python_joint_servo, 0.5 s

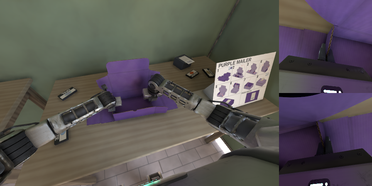R joints 32 29 -44 88 32 -83 40, 495 -194 799, 25 -1 -97, -6 -100 0, 3. L joints 48 18 -77 83 24 -69 66, 515 41 799, 49 -4 -87, -7 -100 1, 3. Torso joints 459. Base. Head -15 49. Camera 113 -20 1330, 64 -17 -75, -26 -97 0
right.servo_j([0.562, 0.503, -0.774, 1.539, 0.565, -1.449, 0.704])
right.gripper.move(0.003)
left.servo_j([0.846, 0.310, -1.352, 1.446, 0.426, -1.208, 1.144])
left.gripper.move(0.003)
torso.move(0.459)
base.move(0.000, 0.000, 0.000)
head.move(-0.262, 0.849)

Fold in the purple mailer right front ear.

right.servo_j([0.557, 0.496, -0.778, 1.517, 0.565, -1.433, 0.699])
right.gripper.move(0.025)
left.servo_j([0.836, 0.307, -1.360, 1.437, 0.408, -1.194, 1.155])
left.gripper.move(0.000)
torso.move(0.458)
